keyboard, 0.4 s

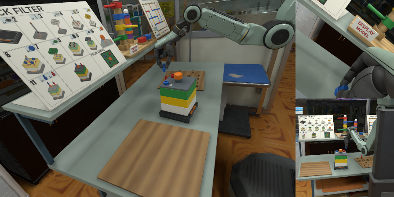R 51 277 792, -4 100 2, -90 -4 43, 0, tips 19 44 149, 21 72 150, 8 54 76, -14 52 68. Base. Camera 494, -6 50 86, 99 12 0

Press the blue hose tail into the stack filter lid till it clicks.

> a2 r55 s73 q1 j1
